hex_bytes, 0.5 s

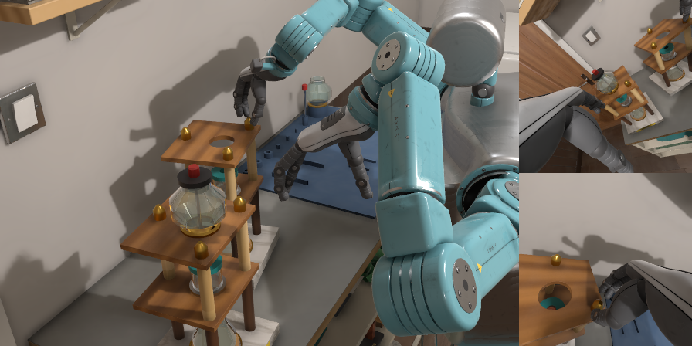R -53 548 1207, -22 97 -7, -49 -5 87, 30, tips 15 24 124, 23 69 125, 6 69 125. L 69 477 776, 0 100 0, 99 0 -16, 96, tips 15 12 123, 21 -106 124, 4 -106 125. Base. Camera 878, -3 50 87, 100 6 0

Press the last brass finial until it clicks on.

8128197BE85F629805B0F800800800800800800800800800800800800800800800000800800800800800800800800800800800800
